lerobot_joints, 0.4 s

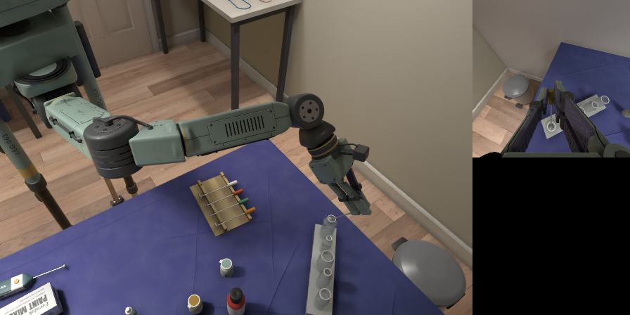R joints 10 107 -95 72 -112 67 64, 948 288 195, 71 7 -71, 9 -100 -1, 10. Torso joints 585. Base. Camera 1027 -198 802, -45 50 -74, 74 68 0
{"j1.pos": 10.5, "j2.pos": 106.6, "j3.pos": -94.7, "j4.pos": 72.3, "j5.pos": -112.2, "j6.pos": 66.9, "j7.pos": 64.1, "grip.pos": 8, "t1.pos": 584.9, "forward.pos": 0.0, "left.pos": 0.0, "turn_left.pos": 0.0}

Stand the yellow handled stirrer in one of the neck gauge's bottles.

{"j1.pos": 14.1, "j2.pos": 107.9, "j3.pos": -96.6, "j4.pos": 82.7, "j5.pos": -121.8, "j6.pos": 65.0, "j7.pos": 75.2, "grip.pos": 0, "t1.pos": 584.9, "forward.pos": -0.1, "left.pos": 0.0, "turn_left.pos": 0.0}
